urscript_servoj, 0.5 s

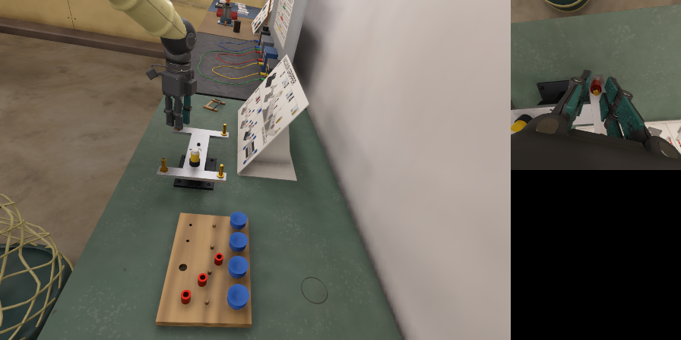R joints 139 -4 40 93 -28 -55 78, 701 147 969, -1 0 -100, 46 89 0, 26. Torso joints 537. Camera 762 -584 1390, 21 75 -62, 98 -13 17
servoj([2.4183, -0.0706, 0.6958, 1.6249, -0.4822, -0.9562, 1.3655])
rq_move(196)
set_torso([0.537])

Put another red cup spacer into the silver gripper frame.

servoj([2.4833, 0.0185, 0.6776, 1.6529, -0.4775, -1.0174, 1.3406])
